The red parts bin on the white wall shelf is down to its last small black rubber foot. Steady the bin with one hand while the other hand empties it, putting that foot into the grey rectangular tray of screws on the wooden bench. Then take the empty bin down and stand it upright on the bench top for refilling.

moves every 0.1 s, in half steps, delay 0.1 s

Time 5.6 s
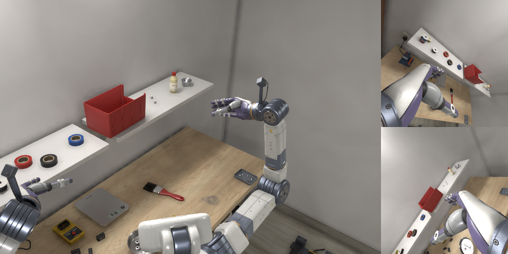C532 R527664542404526501507520598096t515488623i521606624m504606625r487607622l472604602e584728513 L414669443546525585586462465096t515512623i521394624m504394625r487393622l472396602e381712354

hold
R500496500 L500496500
R500486500e500486500 L500486500e500486500
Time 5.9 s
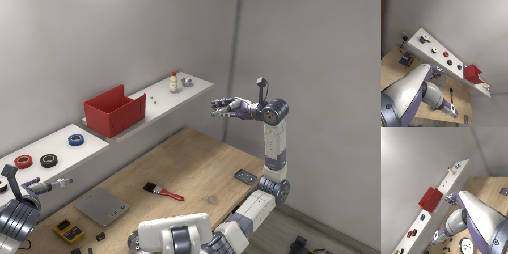C532 R527664542403526501507520598096t515488623i521606624m504606625r487607622l472604602e584728513 L414669443546525585586462465096t515512623i521394624m504394625r487393622l472396602e381712354

R500474500e499474502 L500474500e500472500
R500462500e499462502 L500462500e500462500
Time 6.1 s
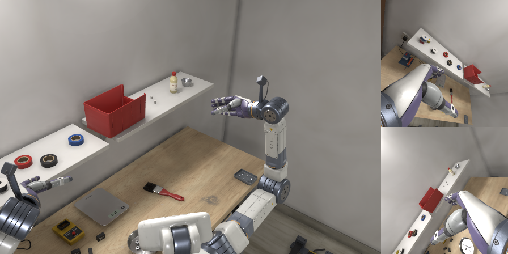C532 R527661542404526501507520598096t515488623i521606624m504606625r487607622l472604602e585727512 L414666443546525585586462465096t515512623i521394624m504394625r487393622l472396602e381711354

R500452500e504452495 L500452500e502456501
R500448500e508448491 L501448498e502452504
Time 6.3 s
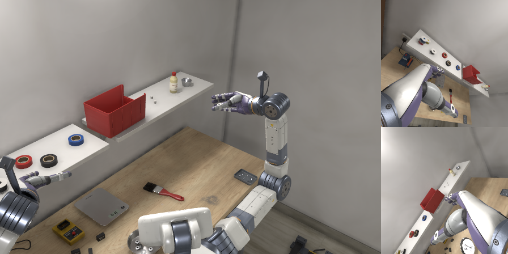C532 R527658542403526501507520598096t515488623i521606624m504606625r487607622l472604602e584723512 L414663443546525585586462465096t515512623i521394624m504394625r487393622l472396602e381707354

R501454498e503454497 L501454498e502456501
R501462498e499462502 L500462500e500462500
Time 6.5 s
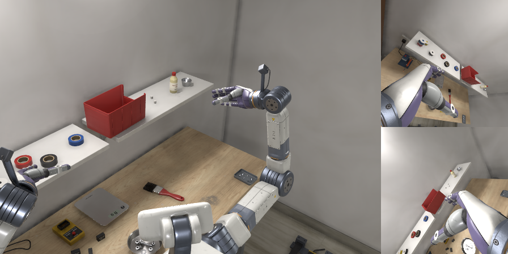C532 R527653542404526501507520598096t515488623i521606624m504606625r487607622l472604602e585717511 L414658443546525585586462465096t515512623i521394624m504394625r487393622l472396602e381702354

R499464502e500464500 L499464502e500462500
R499462502e500464500 L499464502e500462500
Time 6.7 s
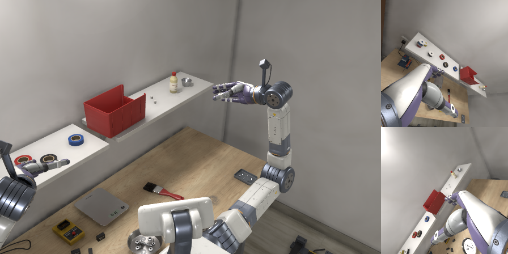C532 R527647542404526501507520598096t515488623i521606624m504606625r487607622l472604602e585713511 L414652443546525585586462465096t515512623i521394624m504394625r487393622l472396602e381697354

R500462500e500462500 L500462500e500462500
R501464498e500464500 L501462498e500462500
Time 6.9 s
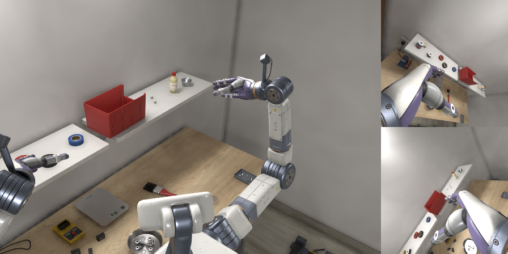C532 R527643542404526501507520598096t515488623i521606624m504606625r487607622l472604602e585709511 L414648443546525585586462465096t515512623i521394624m504394625r487393622l472396602e381693354

R501462498e500462500 L501462498e500462500
R500462500e500462500 L500462500e500462500
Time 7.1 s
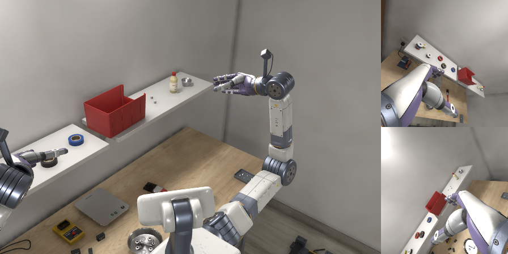C532 R527640542404526501507520598096t515488623i521606624m504606625r487607622l472604602e585705511 L414645443546525585586462465096t515512623i521394624m504394625r487393622l472396602e381689354

R499462502e500462500 L499464502e500462500
R499462502e499464502 L499464502e500462500
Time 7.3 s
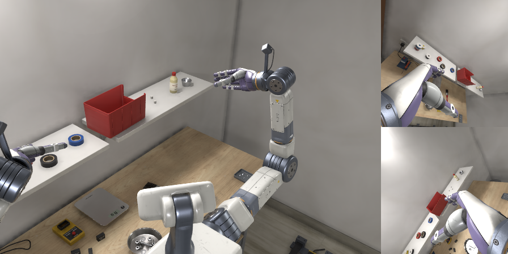C532 R527635542404526501507520598096t515488623i521606624m504606625r487607622l472604602e585700511 L414640443546525585586462465096t515512623i521394624m504394625r487393622l472396602e381685354

R500462500e499464502 L500464500e500462500
R500464500e499464502 L500462500e500462500
